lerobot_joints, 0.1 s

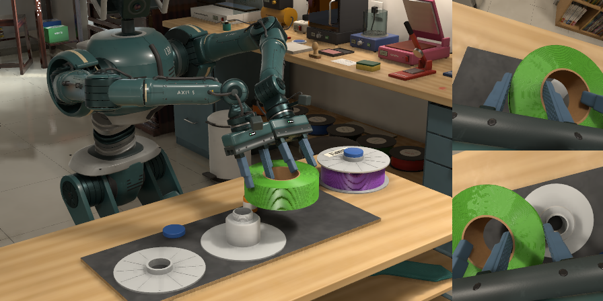R joints 102 24 -101 68 88 -74 58, 641 -149 1013, 34 0 -94, -20 -98 -7, 49. L joints 109 6 -120 68 -97 42 62, 669 -22 1015, 64 -20 -74, -23 -97 7, 48. Torso joints 382. Base. Camera 1687 -1369 1679, -64 68 -35, 73 68 -3
{"right_j1.pos": 101.6, "right_j2.pos": 24.2, "right_j3.pos": -100.5, "right_j4.pos": 68.1, "right_j5.pos": 87.8, "right_j6.pos": -74.1, "right_j7.pos": 57.5, "right_grip.pos": 44, "left_j1.pos": 108.8, "left_j2.pos": 5.6, "left_j3.pos": -119.7, "left_j4.pos": 68.2, "left_j5.pos": -97.1, "left_j6.pos": 42.3, "left_j7.pos": 61.9, "left_grip.pos": 44, "t1.pos": 381.8, "forward.pos": 0.0, "left.pos": 0.0, "turn_left.pos": 0.0}

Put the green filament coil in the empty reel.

{"right_j1.pos": 102.0, "right_j2.pos": 32.0, "right_j3.pos": -99.8, "right_j4.pos": 73.4, "right_j5.pos": 87.0, "right_j6.pos": -74.5, "right_j7.pos": 56.2, "right_grip.pos": 36, "left_j1.pos": 108.3, "left_j2.pos": -0.7, "left_j3.pos": -118.4, "left_j4.pos": 64.6, "left_j5.pos": -97.7, "left_j6.pos": 44.5, "left_j7.pos": 65.3, "left_grip.pos": 35, "t1.pos": 382.3, "forward.pos": -0.1, "left.pos": -0.1, "turn_left.pos": 0.0}
